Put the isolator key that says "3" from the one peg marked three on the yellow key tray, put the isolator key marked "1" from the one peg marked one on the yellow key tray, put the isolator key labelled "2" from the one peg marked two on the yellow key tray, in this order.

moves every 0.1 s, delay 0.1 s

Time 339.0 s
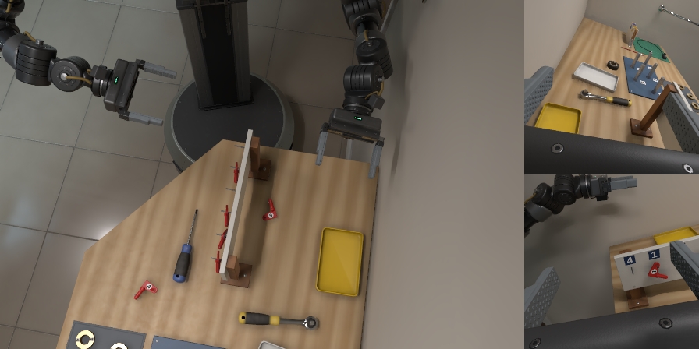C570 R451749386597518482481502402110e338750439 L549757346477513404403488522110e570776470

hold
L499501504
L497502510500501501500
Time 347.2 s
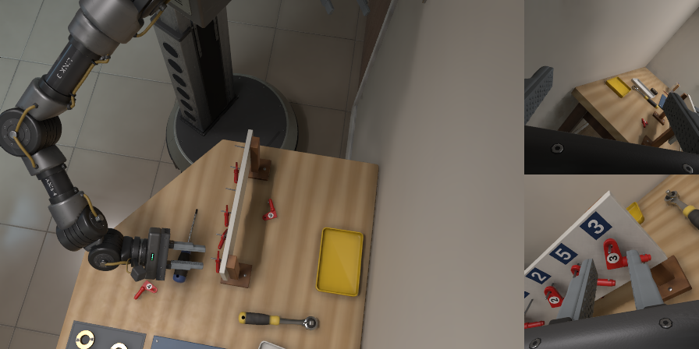C570 R472791304597523496485548414031e384735359 L561773463530498405413460473110e498757574

R519505500
R514504500
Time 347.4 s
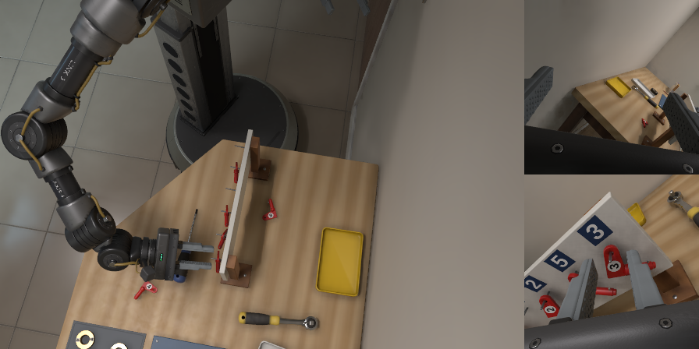C570 R476792304597523496485548414031e386737359 L561773463530498405413460473110e498757574

R511502500
R506501500
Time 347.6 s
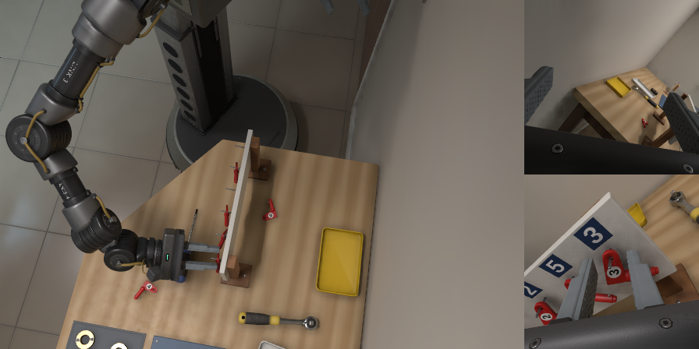C570 R479792304597523496485548414031e387738358 L561773463530498405413460473110e498757574

hold
hold
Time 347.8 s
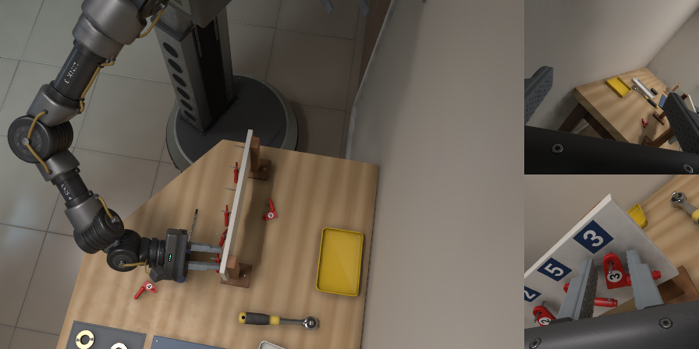C570 R479792304597523496485548414031e388738358 L561773463530498405413460473110e498757574

R500500500500500500469
hold
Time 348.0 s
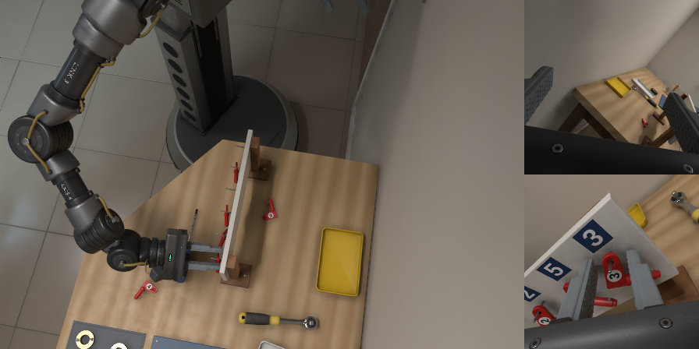C570 R479792304597523496485548414029e388738358 L561773463530498405413460473110e498757574

hold
hold
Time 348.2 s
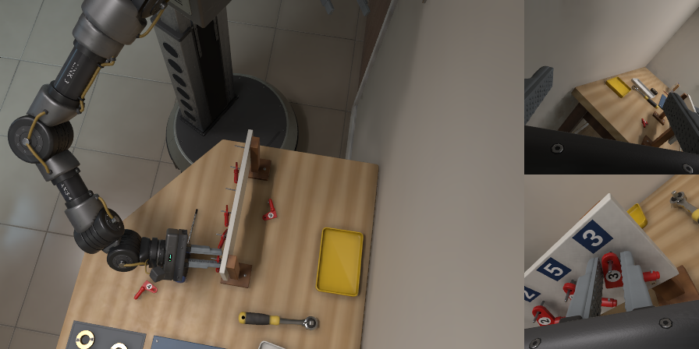C570 R479792304597523496485548414018e388738358 L561773463530498405413460473110e498757574

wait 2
Re502506504
Re504512507
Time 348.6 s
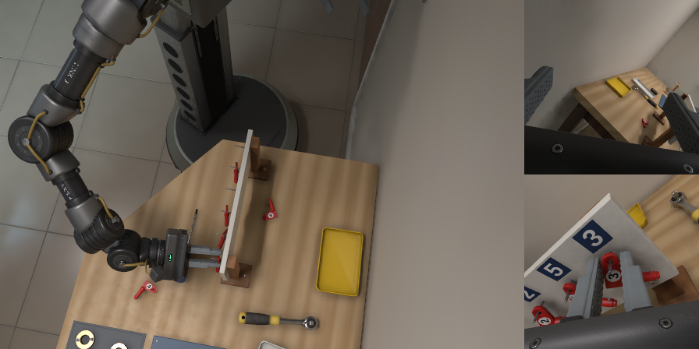C570 R479792304597523496485548414018e388739358 L561773463530498405413460473110e498757574

Re507516509
Re509516508
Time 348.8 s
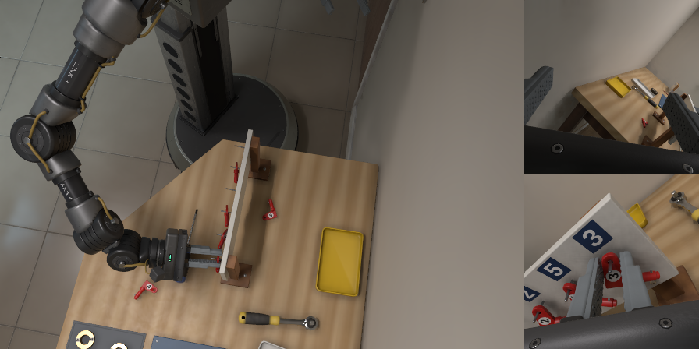C570 R479792304597523496485548414018e389741359 L561773463530498405413460473110e498757574

Re510515507
R499499500e509513506
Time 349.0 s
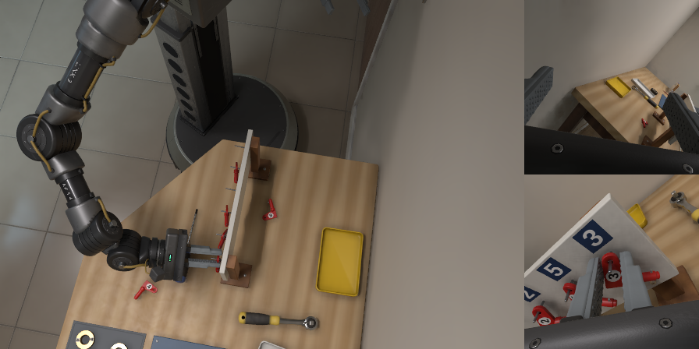C570 R479792304597523496485548414018e391745362 L561773463530498405413460473110e498757574

R493499501
R487498503
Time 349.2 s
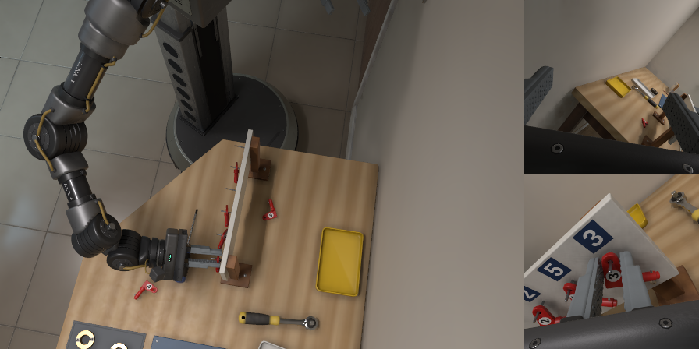C570 R479792304597523496485548414018e392747363 L561773463530498405413460473110e498757574

R482497504
R480494504499500501500
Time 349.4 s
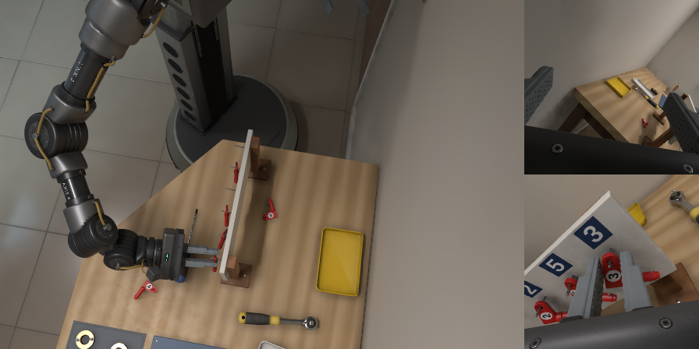C570 R477792304597523496485548414018e391747363 L561773463530499405413460473110e498757574

R479488504498501504500
R481477504498501507500
